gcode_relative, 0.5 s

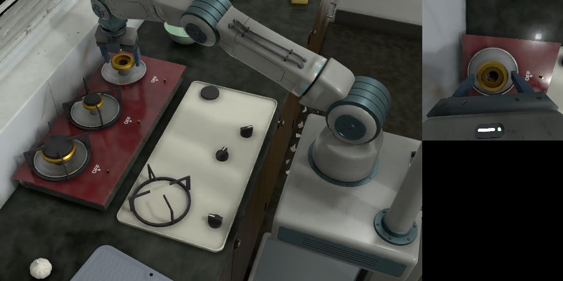R 750 -208 110, 3 -17 -98, -98 -19 0, 83. Camera 100 828 1067, 22 -64 -74, -94 -34 1

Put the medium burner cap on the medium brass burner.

G91 G1 X-61.2 Y-13.6 Z32.4 A3.2 B0.7 C-5.2 S75.4
